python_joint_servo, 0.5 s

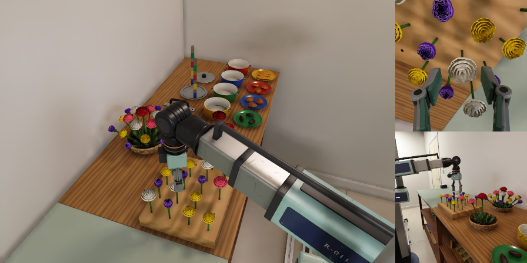R joints -70 97 81 81 0 -97 -50, 266 579 112, 1 0 -100, -87 -50 -1, 55. Torso joints 653. Camera -258 335 773, 73 25 -64, 33 -94 1
arm.servo_j([-1.214, 1.698, 0.081, 0.081, -0.006, -1.694, -0.881])
arm.gripper.move(0.055)
torso.move(0.653)

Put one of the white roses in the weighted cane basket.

arm.servo_j([-1.218, 1.656, 0.080, 0.080, 0.002, -1.653, -0.878])
